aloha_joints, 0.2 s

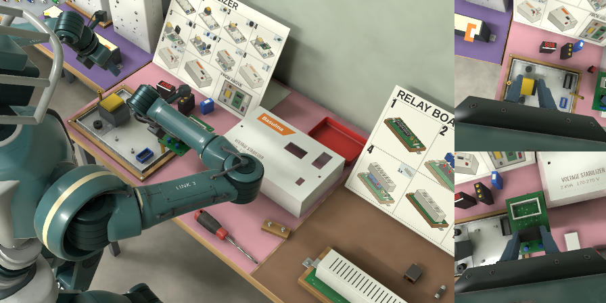R joints 81 27 -86 119 -124 94 89, 437 -50 119, 45 0 -89, 1 -100 0, 39. L joints 63 54 -51 127 -117 100 61, 447 220 178, 43 -1 -90, 0 -100 1, 30. Torso joints 317. Base. Camera -221 -814 1214, 48 44 -76, 67 -74 0
[1.093, 0.937, -0.892, 2.214, -2.044, 1.751, 1.057, 0.28, 1.413, 0.466, -1.506, 2.072, -2.161, 1.634, 1.553, 0.36, 0.317, 0.000, 0.000, 0.000]

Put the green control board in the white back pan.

[1.094, 0.937, -0.890, 2.214, -2.042, 1.752, 1.056, 0.28, 1.423, 0.282, -1.521, 1.986, -2.163, 1.679, 1.645, 0.00, 0.317, 0.000, 0.000, 0.000]
